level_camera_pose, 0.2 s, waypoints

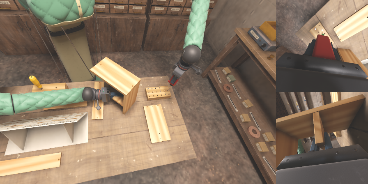R -6 750 412, 100 -1 0, 1 100 1, 16. L 313 637 492, -1 100 1, -63 0 -77, 42. Base. Camera 868, 11 85 51, 99 -13 0
R498687353600499500501600501016 L578659373499600501437500423042 B500500500

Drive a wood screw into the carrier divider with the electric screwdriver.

R498688353600500499500600503000 L578661373499600501436500423032
